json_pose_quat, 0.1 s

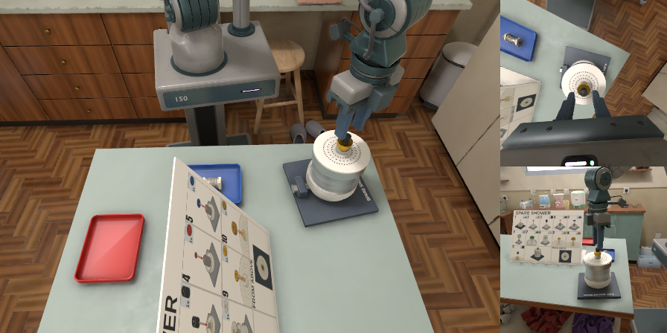R 522 243 204, 1 0 -100, -35 94 0, 33. Base. Camera 892 -24 627, -59 13 -80, 20 98 1
{"arm": {"position": [0.522, 0.243, 0.204], "rotation": [0.003, -0.176, 0.984, -0.001], "gripper": 0.033}, "base": [0.000, 0.000, 0.000]}

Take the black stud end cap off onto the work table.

{"arm": {"position": [0.522, 0.243, 0.189]}}
